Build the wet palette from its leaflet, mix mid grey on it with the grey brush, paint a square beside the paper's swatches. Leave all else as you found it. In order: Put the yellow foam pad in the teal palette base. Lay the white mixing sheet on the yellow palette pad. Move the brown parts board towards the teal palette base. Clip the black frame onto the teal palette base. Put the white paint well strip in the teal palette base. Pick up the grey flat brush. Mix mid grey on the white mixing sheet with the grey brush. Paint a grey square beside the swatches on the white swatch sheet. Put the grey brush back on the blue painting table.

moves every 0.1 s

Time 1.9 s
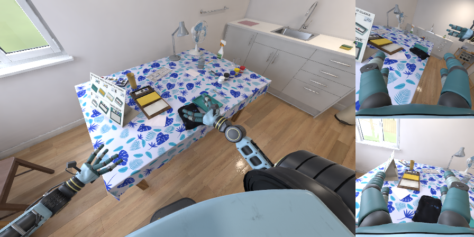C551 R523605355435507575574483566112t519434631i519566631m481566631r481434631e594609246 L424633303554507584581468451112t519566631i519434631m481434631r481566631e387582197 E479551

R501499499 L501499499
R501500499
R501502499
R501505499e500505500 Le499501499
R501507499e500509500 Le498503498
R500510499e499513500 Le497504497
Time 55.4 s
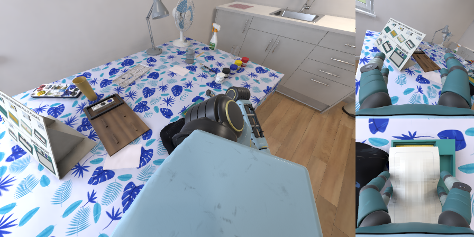C552 R540627357465588533569501573100t519443632i519559631m481557631r481444631e566599266 L396584226478507597592468523112t519566631i519434631m481434631r481566631e446544117 E433552

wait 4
R500501500
R499501500
hold
hold
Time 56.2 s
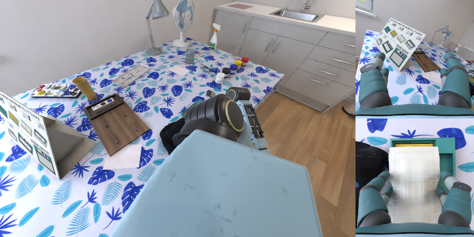C552 R540627357465588533569500572100t519443632i519559631m481557631r481444631e566599265 L396584226478507597592468523112t519566631i519434631m481434631r481566631e446544117 E433552

hold
R495502505498501497500
R491504509495501494500
R489505512494501493500
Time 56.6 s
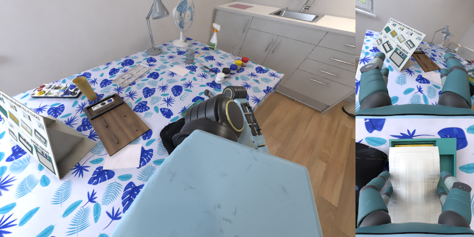C552 R539628358467589531570500572100t519443632i519559631m481557631r481444631e567599268 L396584226478507597592468523112t519566631i519434631m481434631r481566631e446544117 E433552

R490505510494501494500
R492504508495501495500
R493504506
R494506505498500498500
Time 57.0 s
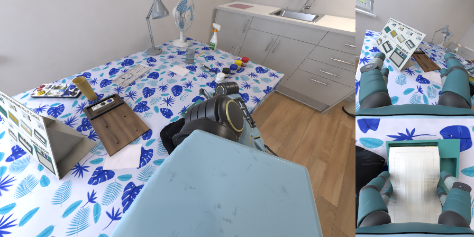C552 R536630360474593526570500571100t519443632i519559631m481557631r481444631e569600275 L396584226478507597592468523112t519566631i519434631m481434631r481566631e446544117 E433552

R495507505
hold
R499503502
hold
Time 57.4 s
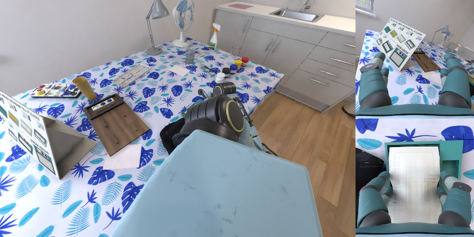C553 R535632361474593525570500571100t519443632i519559631m481557631r481444631e569600277 L396584226478507597592468523112t519566631i519434631m481434631r481566631e446544117 E433552

hold
Rt500499500m500500501
R500500500t500497500i500502500m500502501r500498501
Rt500494500i500505500m500506501r500494501
Rt500492500i500507500m500508500r500491500
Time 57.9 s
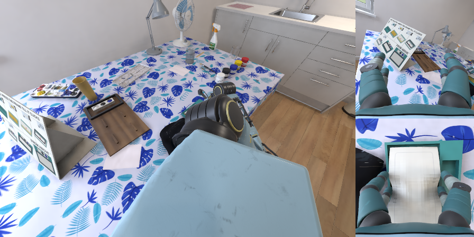C552 R535632362474593525570500571105t519440631i519560631m481559632r481441631e569600277 L396584226478507597592468523112t519566631i519434631m481434631r481566631e446544117 E433552

Rm500507500
Rm500505499r500495499
Rm500502500r500498500
hold
Rm500499500
Rm500499500r500501500
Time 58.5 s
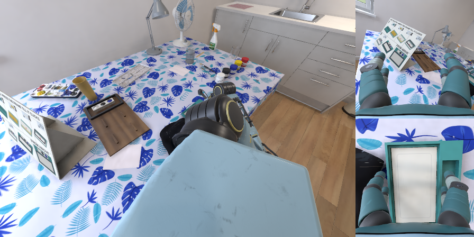C552 R535632362474593525570500571112t519434631i519566631m481567631r481433631e569600277 L396584226478507597592468523112t519566631i519434631m481434631r481566631e446544117 E433552

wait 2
Rt500499499i500502499m500502499r500498499
Rt500491495i500509495m500509495r500490495
Rt500481489i500519489m500519489r500481489
Rt500476484i500524484m500525484r500475484
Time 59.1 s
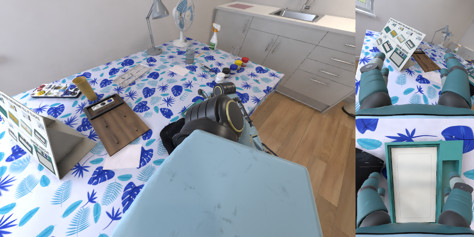C552 R535632362474593525570500571112t519421625i519577625m481577625r481423625e569600277 L396584226478507597592468523112t519566631i519434631m481434631r481566631e446544117 E433552

Rt500480486i500521485m500521485r500479485
Rr500487490
hold
hold
hold
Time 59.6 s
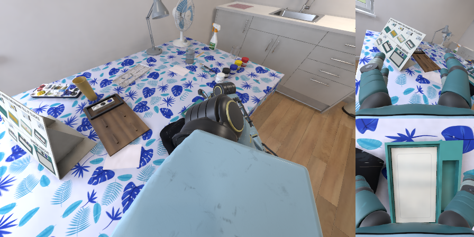C552 R535632362474593525570500571112t519405613i519593614m481592614r481406613e569600277 L396584226478507597592468523112t519566631i519434631m481434631r481566631e446544117 E433552

R496490502500498500500t500513509i500487509m500487509r500513509
R491481505500495500500
R482478510499489499500i500487508m500487508r500513508
R474482514498482498500t500509505i500490506m500490506r500511507
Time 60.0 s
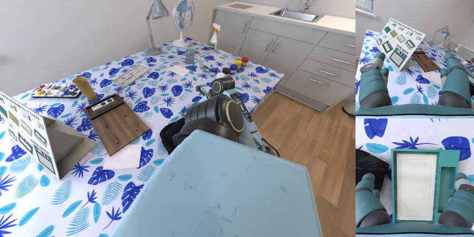C552 R531626363473593523565500576112t519418622i519581622m481580623r481418622e570600281 L396584226478507597592468523112t519566631i519434631m481434631r481566631e446544117 E433552

R468488517498477498500t500499499i500502498m500503498r500499499
R465492518498475498500t500504502i500495502m500496502r500505503
R464494518499475498500t500505503i500495503m500496502r500505503
R463495518499475498500t500505503i500494503m500493503
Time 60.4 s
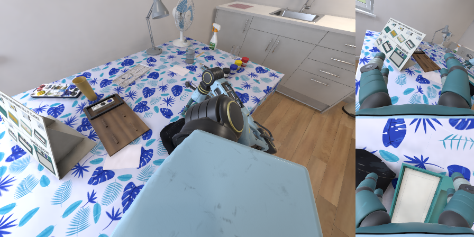C553 R520624368470595513542500591112t519423625i519576625m481576625r481424625e571598297 L396584226478507597592468523112t519566631i519434631m481434631r481566631e446544117 E433552

R463496518499475497500i500497502r500504502
R463497518500475497500t500502501i500499501m500498501
R463498519500475497500t500502501i500499501m500499501r500503501
R464498518500475498500t500502501
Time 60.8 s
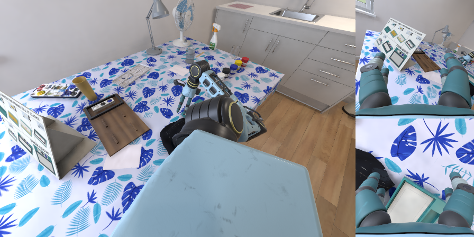C553 R509623373471596505518500598112t519426626i519574626m481573626r481427626e568595313 L396584226478507597592468523112t519566631i519434631m481434631r481566631e446544117 E433552

R463498518500475498500m500501500r500499500
R464498518500475498500t500501501i500498501m500499500r500501501e483480545
R463498518501475497500t500501501i500498501
R463497518501475498500t500499500i500501500m500501500r500499500
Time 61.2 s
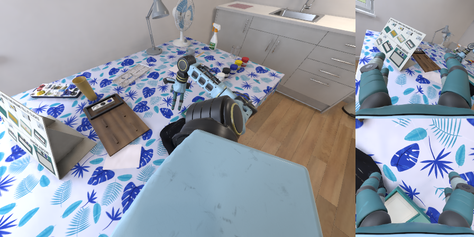C553 R495623380475597496486501599112t519427627i519573627m481573626r481428627e563589328 L396584226478507597592468523112t519566631i519434631m481434631r481566631e446544117 E433552

R463497518502475498500m500501500
R463498518502475498500
R463498518502475498500
R463498517502475498500
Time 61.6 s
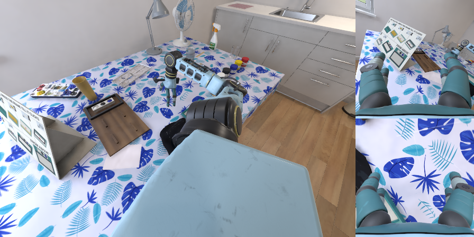C553 R483623385480597490459501591112t519426627i519575626m481574626r481426627e554580341 L396584226478507597592468523112t519566631i519434631m481434631r481566631e446544117 E433552

R464497515502475498500
R465497513502477499500
R470497512502479499500e468465522
R474497511502482500500
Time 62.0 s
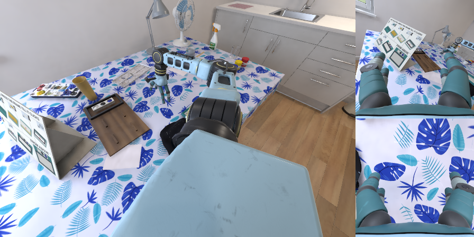C553 R472622389486598487436501577112t519426627i519575626m481574626r481426627e543566351 L396584226478507597592468523112t519566631i519434631m481434631r481566631e447544117 E433552

R474497509502483500500
R470498506503482500500
R463499502503479499500
R459499498503476499500
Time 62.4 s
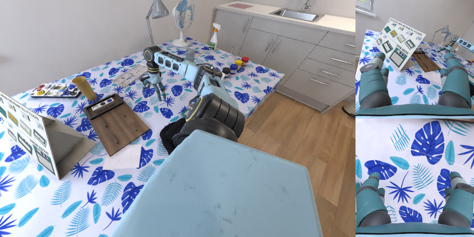C553 R462622391489598486422501562112t519426627i519575626m481574626r481426627e531572352 L396583226478507597592468523112t519566631i519434631m481434631r481566631e446544117 E433552

R457498494503475499500
R457498490504474499500
R458498487504474499500
R460498484504474499500
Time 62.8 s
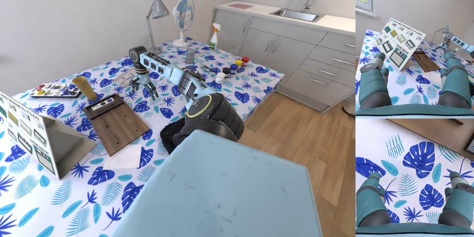C553 R449622388495599487407500537112t519426627i519575626m481574626r481426627e516576351 L396583226478507597592468523112t519566631i519434631m481434631r481566631e447544117 E433552

R462498481504475499500
R464499479504475500500
R466499477503475500500
R467500475503475500500
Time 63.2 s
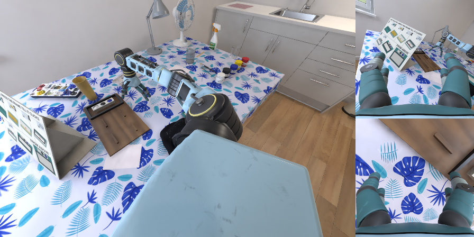C553 R438622382499599489400500509112t519426627i519575626m481574626r481426627e505576349 L396583226478507597592468523112t519566631i519434631m481434631r481566631e447544117 E433552

R467500474503475500500
R467500474503475500500
R467499474503474501500
R467499474503474501500
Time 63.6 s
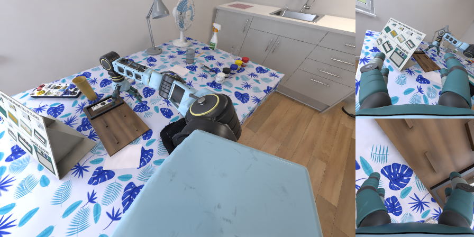C553 R428622374502600492401500485112t519426627i519575626m481574626r481426627e496576346 L396584226478507597592468523112t519566631i519434631m481434631r481566631e447544117 E433552

R467499474503475502500
R467499475503475502500
R468500475503475502500
R468500475503475502500
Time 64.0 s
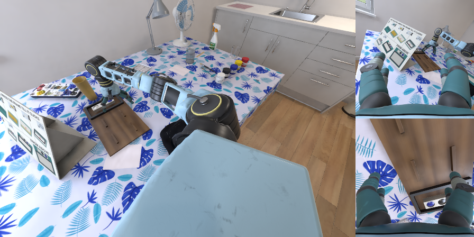C553 R416622365502600497411500454112t519426627i519575626m481574626r481426627e488576342 L396584226478507597592468523112t519566631i519434631m481434631r481566631e447544117 E433552

R469500475503475502500
R472499478503478502500
R478499482502482501500
R486499488501488501500
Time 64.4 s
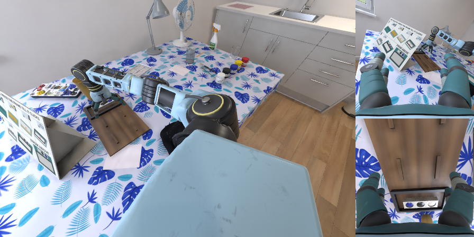C553 R407622358501600500425500434112t519426627i519575626m481574626r481426627e481574338 L396584226478507597592468523112t519566631i519434631m481434631r481566631e447544117 E433552

hold
hold
R500499499
hold
hold
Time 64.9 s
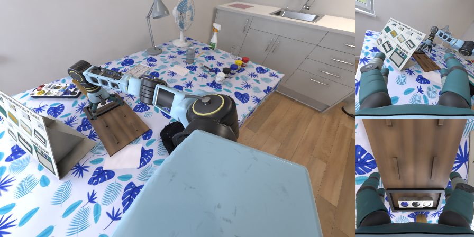C553 R406622357500600500427500431112t519426627i519575626m481574626r481426627e479574337 L396584226478507597592468523112t519566631i519434631m481434631r481566631e447544117 E433552

hold
hold
hold
R502499500
hold
R502499499
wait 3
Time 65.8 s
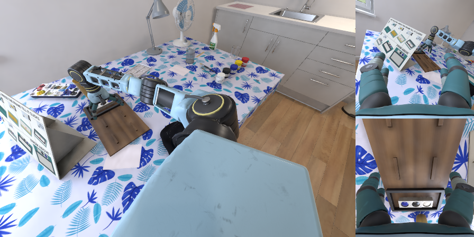C553 R406622357500600500427500431112t519426627i519575626m481574626r481426627e480574337 L396584226478507597592468523112t519566631i519434631m481434631r481566631e447544117 E433552

R501512499
R501525499
R501536498
R501537499
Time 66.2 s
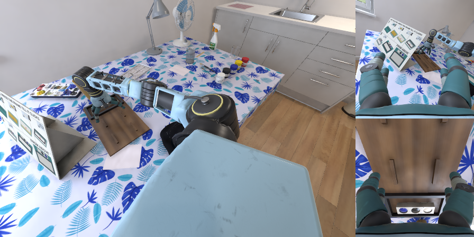C553 R406628357500600499427500431112t519426627i519575626m481574626r481426627e480576336 L396584226478507597592468523112t519566631i519434631m481434631r481566631e447544117 E433552

R501532499501500500500
R501523499
R501513499
hold
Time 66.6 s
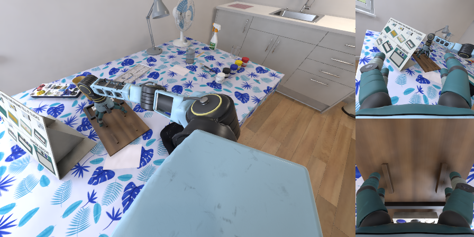C553 R406637357500600500427500431112t519426627i519575626m481574626r481426627e479579334 L396584226478507597592468523112t519566631i519434631m481434631r481566631e447544117 E433552

hold
hold
hold
Rt500514505i500487505m500489505r500514505
hold
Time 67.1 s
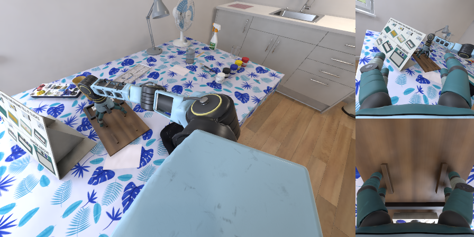C553 R406637357500600500427500431112t519428628i519573627m481572627r481428627e479579334 L396584226478507597592468523112t519566631i519434631m481434631r481566631e447544117 E433552

Ri500488504m500490504
Rt500502502i500495503m500504499r500503502
Rt500511504i500479507m500488504r500517506
Rt500523505i500462507m500470506r500535506
